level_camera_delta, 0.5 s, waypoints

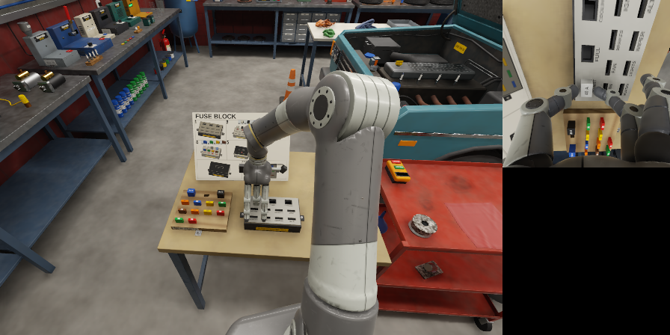R 22 709 574, 0 100 -5, -7 -5 -100, 26, tips 0 -25 175, 30 101 173, 0 24 177, -30 111 168. Camera 790, 0 70 72, 100 0 0

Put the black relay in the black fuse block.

R432475520499499500504t500498501i500522484m500502501r500512490
